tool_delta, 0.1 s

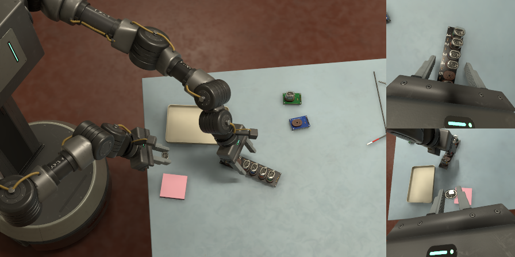R -101 1616 685, 67 73 10, 15 -1 -99, 28. L 141 1730 716, 47 85 -22, -42 0 -91, 70. Camera 1783, -1 90 43, 100 1 0

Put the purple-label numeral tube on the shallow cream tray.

R503447534510499489472 L516492466500500500500
